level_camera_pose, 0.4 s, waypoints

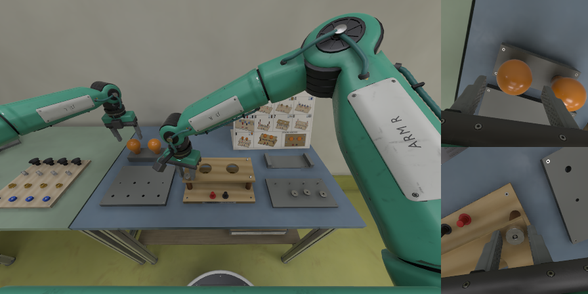R -124 448 336, 0 100 -1, -96 0 28, 36. L -416 424 530, 0 100 -1, 99 0 17, 79. Base. Head 0 42. Camera 553, 0 67 74, 100 0 0
R469612334500600499404500528036 L396606382500600499599500517079 B500500500 E500500

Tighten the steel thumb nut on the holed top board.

R469612334500600500420500440036 L396606382500600500599500517079 E499500
